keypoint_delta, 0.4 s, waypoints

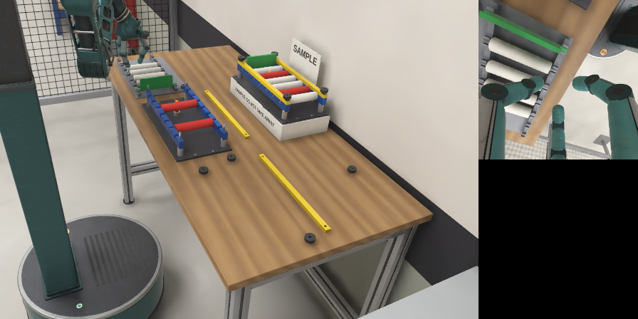R -354 637 1505, 1 100 0, -93 0 -36, 45, tips 0 -31 152, 26 15 152, -27 16 153. Base. Camera 756, 4 57 82, 100 -7 0

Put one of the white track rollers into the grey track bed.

R505558647502500469503501515t500500500i501500500m500500500
